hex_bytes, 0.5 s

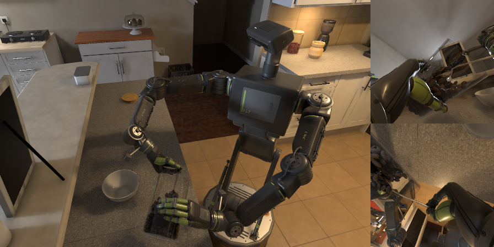R -25 664 596, 96 7 -27, -7 100 -1, 0, tips 15 37 124, 23 48 125, 7 48 123, -10 43 56, -22 41 51. L -56 668 422, -96 24 11, 26 95 19, 96, tips 19 14 122, 19 -111 120, 3 -109 124, -13 -109 119, -28 -103 103. Camera 1727, 0 60 80, 100 0 0

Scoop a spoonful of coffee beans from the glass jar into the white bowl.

7E884683AC1C8597F6FFF8008008008008008008008008008008008008008008008008007FF80080080006B800800800800800800800800800800800800800800800
